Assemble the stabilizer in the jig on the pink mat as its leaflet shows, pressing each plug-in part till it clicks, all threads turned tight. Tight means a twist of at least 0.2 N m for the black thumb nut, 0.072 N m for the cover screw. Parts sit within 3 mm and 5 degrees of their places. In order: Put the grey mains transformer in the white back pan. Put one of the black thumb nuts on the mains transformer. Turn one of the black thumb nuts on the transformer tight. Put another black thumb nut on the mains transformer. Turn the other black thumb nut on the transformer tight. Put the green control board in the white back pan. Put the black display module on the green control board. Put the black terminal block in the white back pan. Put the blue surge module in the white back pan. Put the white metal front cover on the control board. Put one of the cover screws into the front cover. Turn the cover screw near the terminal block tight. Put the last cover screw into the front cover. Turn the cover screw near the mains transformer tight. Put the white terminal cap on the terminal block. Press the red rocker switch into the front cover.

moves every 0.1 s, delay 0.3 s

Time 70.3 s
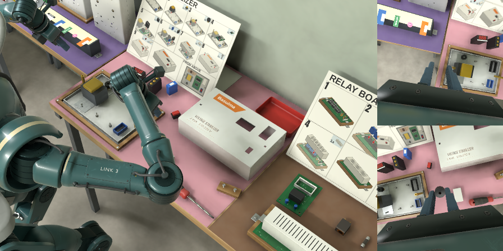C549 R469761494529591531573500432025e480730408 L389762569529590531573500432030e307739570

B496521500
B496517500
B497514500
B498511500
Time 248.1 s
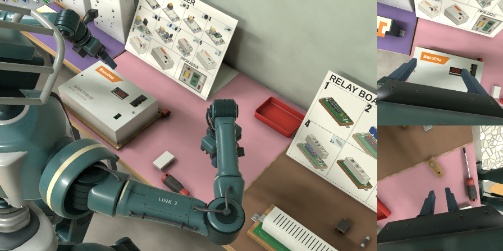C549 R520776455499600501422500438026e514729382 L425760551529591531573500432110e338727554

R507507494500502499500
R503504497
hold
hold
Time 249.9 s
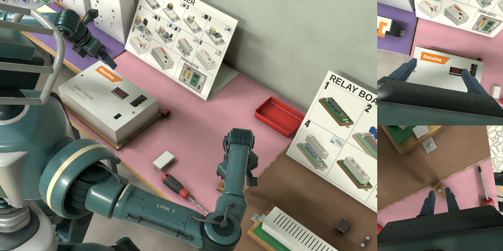C549 R530794447500600500416500445026e511732375 L425760551529591531573500432110e338727554

hold
R500500500500500500474
hold
hold
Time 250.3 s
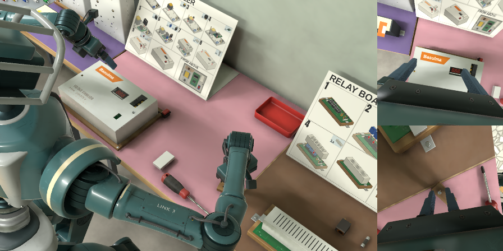C549 R530797447500600500416500445026e511733375 L425760551529591531573500432110e338727554

hold
hold
hold
hold
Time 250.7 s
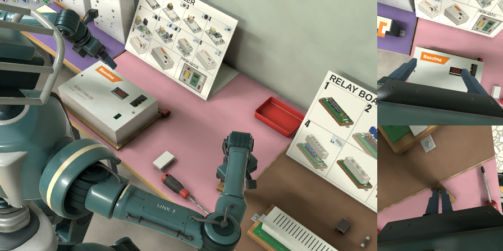C549 R530797447500600500416500445009e511733375 L425760551529591531573500432110e338727554

hold
R500495500e501495500
R500489501500498500500
R498482503500494499500
R495478505499489498500
R492476509497481496500
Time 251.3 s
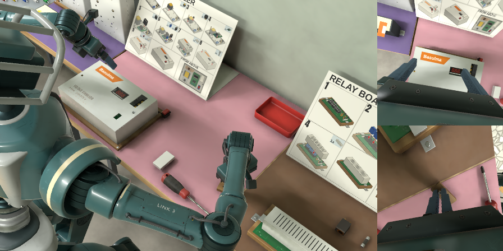C549 R530797447500600500416500445008e511732375 L425760550529591531573500432110e338727554

R488476513496474495500
R486477515496470494500
R486478516496468493500
R485479517496467493500
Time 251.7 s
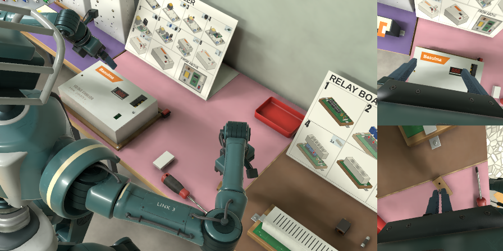C549 R528788450504600499427502432008e512730376 L425760550529591531573500432110e338727554

R485480517496467493500
R486481517498468493500
R486483517499469493500e503492509
R486484518501469493500
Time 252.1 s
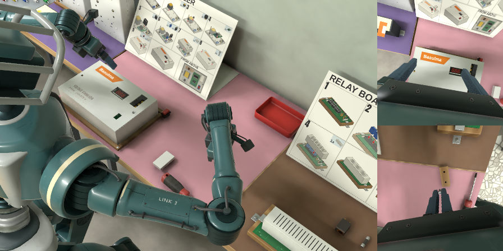C549 R522778456515599497466502406008e514729383 L425760551529591531573500432110e338727554

R485484519503468493500
R484484520503467493500
R483484520503467492500
R484485518503470493500
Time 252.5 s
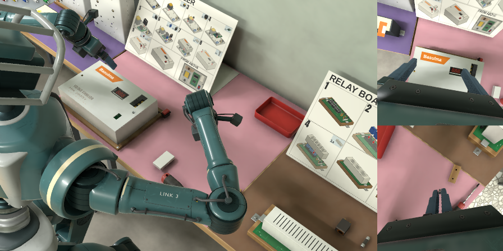C549 R515770464526596505514502401008e515726388 L425760551529591531573500432110e338727554

R486487516503473494500
R490491512502481496500
R494495507501488498500
R497498503501494499500
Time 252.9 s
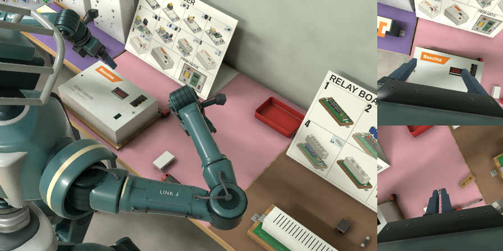C549 R509764471530593521553502416008e515725389 L425760551529591531573500432110e338727554

hold
hold
hold
B500501500
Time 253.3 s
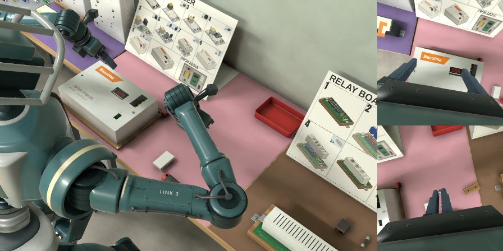C549 R505761476529591531574500432008e515724389 L425760551529591531573500432110e338727554

B499504500
B498508500
B498512500
B497517500
B496520500
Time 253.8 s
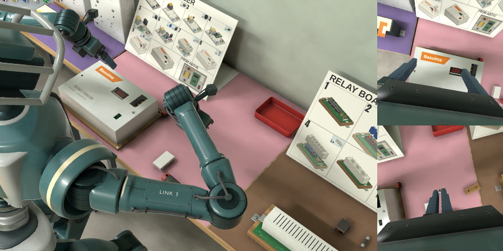C549 R505761476529591531574500432008e515724389 L424760551529591531573500432110e338727554

B496524500
R500499500 B495527500
B494530500
B494533500
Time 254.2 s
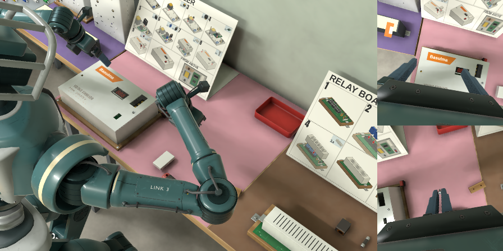C549 R499761480529591531573500432008e509724393 L419760554529591531573500432110e332727558

B494535500
B493536500
B493537501
B493539501
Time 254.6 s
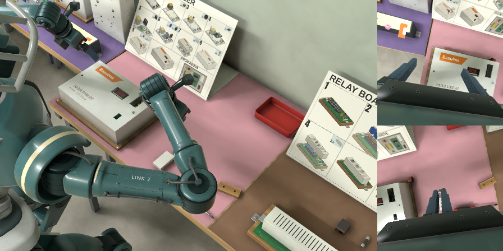C549 R488761486529591531573500432008e498724400 L408760561529591531573500432110e321727565

B493539500
B493538500
B493537500
B493536500
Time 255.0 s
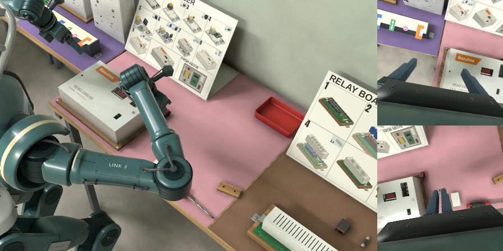C549 R475761495529591531574500432008e484724409 L394760570529591531574500432110e307727573

B494535500
B494533500
B495530500
B495527500
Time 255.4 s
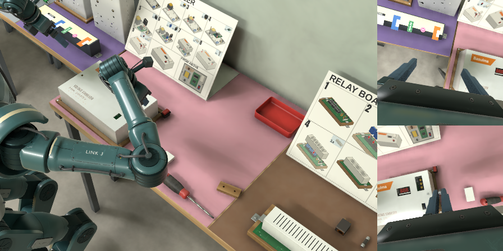C549 R461761504529591531574500432008e471724417 L380760579529591531573500432110e293727582

B495523500
B496519500
B497516500
B498512500
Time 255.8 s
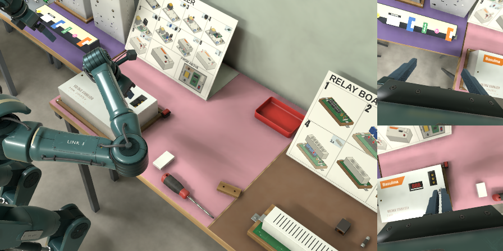C549 R449761512529591531574500432008e459724425 L368760586529591531573500432110e282727589

B499508500
hold
hold
hold
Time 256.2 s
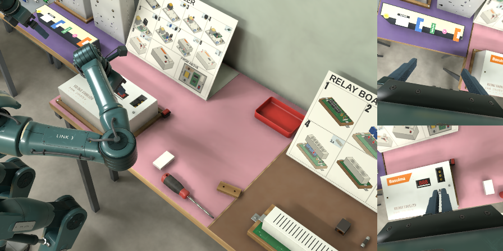C549 R443761515529591531574500432008e453724428 L362760590529591531573499432110e276727593

hold
hold
R498500502499495500500
R496500505499489500500
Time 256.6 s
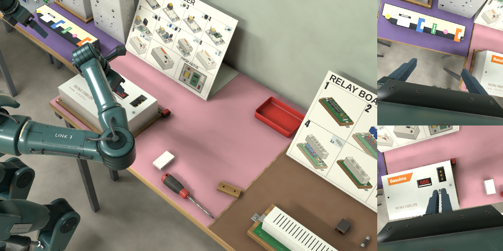C549 R443761516529591531574500432008e452724429 L362760590529591531573500432110e275727594

R492500508498482501500
R489501511497474501500
R486501514497466501500
R484500515496461501500
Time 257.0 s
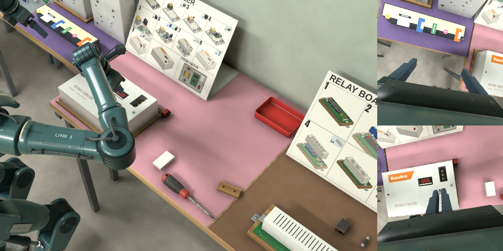C549 R442761517526591532579499438008e452724429 L362760590529591531574500432110e275727594

R483500515496460501500
R483501515496460501500
R484502514496460500500
R484502513496459499500
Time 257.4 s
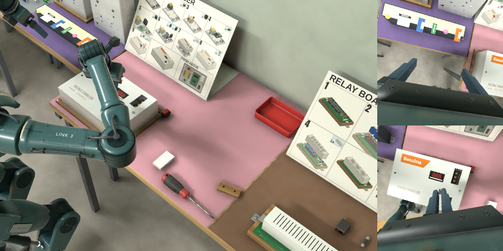C549 R436761522508593536598499480008e453725432 L362760590529591531573500432110e275727594

R485502513496460497500
R486502513497460497500e498498531
R486503513497460497500e497496531
R486503513497459496500
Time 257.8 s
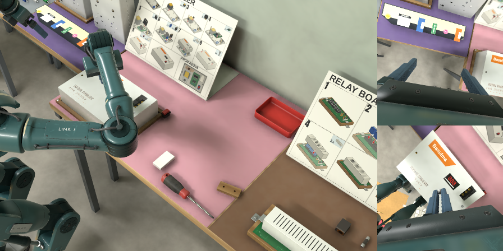C549 R429762528488595529592500539008e453726441 L362760590529591531573500432110e275727594

R487503513497460496500
R488503512498461496500
R488504513500460496500
R488505514501459495500
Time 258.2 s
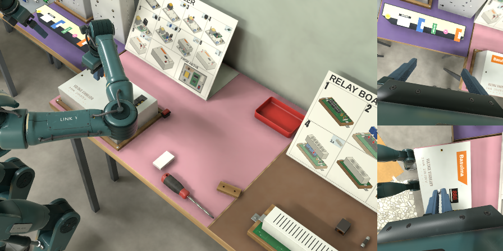C549 R423763534480597514553499585008e452725455 L362760590529591531574500432110e275727594

R488505514501458495500
R488505515501458495500
R489505515501459495500
R489505514502461496500
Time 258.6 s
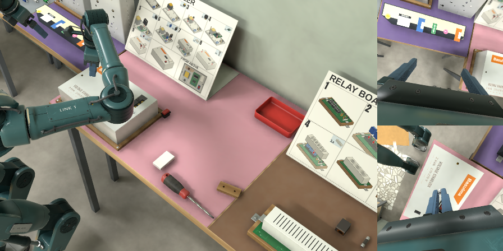C549 R417764540482598501497499600008e448725468 L362760590529591531574500432110e275727594

R488506515503460497500
R488507516503459497500
R489507516504460498500
R488507516504460498500
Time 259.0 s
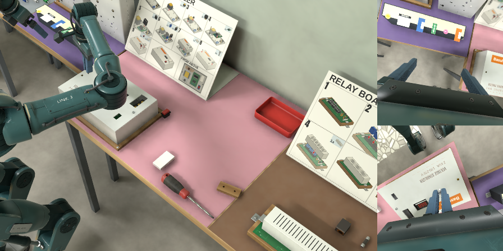C549 R412767546490599494440499580008e443724479 L362760591529591531574500432110e275727594

R489509515504461498500
R489510515504463499500
R491512512503471499500
R493513508502480499500
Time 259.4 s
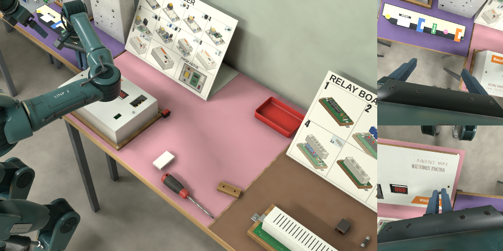C549 R407770553497600495405499532008e438724486 L362760590529591531573500432110e275727594

R496511504502489500500
R498509501501495500500
R500506500500498500500
hold
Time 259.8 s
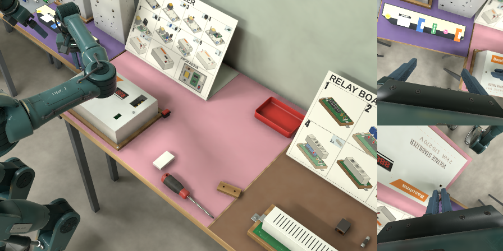C549 R403775558500600499401500489008e435725490 L362760591529591531573500432110e275727594

hold
hold
R500502499
R499504498
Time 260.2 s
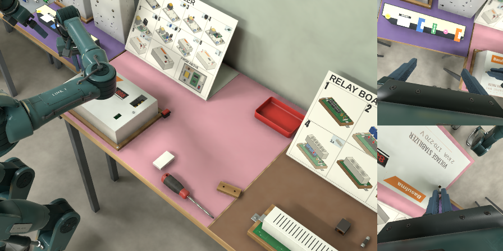C549 R403777558500600500401500484008e435727490 L362760591529591531573500432110e275727594

R499505499
R500503500
R500503500
R500504500
R500505500
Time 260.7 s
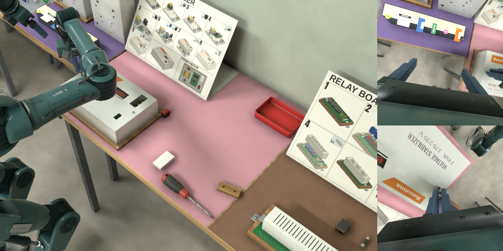C549 R403778558500600500401500484008e435727490 L362760591529591531573500432110e275727594

R500505500
R500507500
R501509500
hold
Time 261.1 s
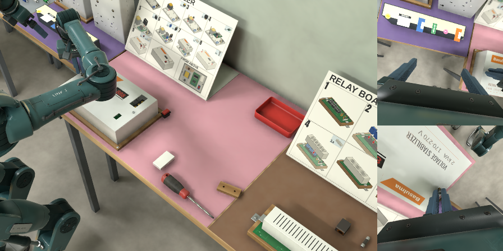C549 R403780558500600500401500484008e435728490 L362760590529591531573500432110e275727594

hold
hold
R500505499
R500502499
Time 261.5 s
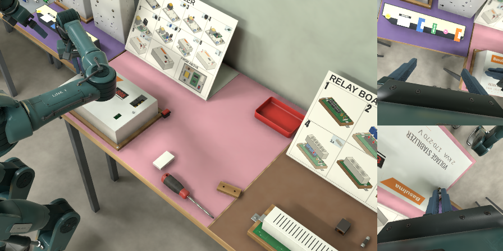C549 R403780558500600500401500484008e435728490 L362760590529591531573500432110e275727594

R500498499
R500496499
R499495500
hold
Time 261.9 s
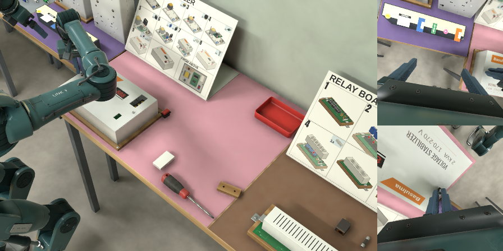C549 R403780558500600500401500484008e435728490 L362761591529591531573500432110e275727594

R500500500
R500502499
R500504499
R500504500
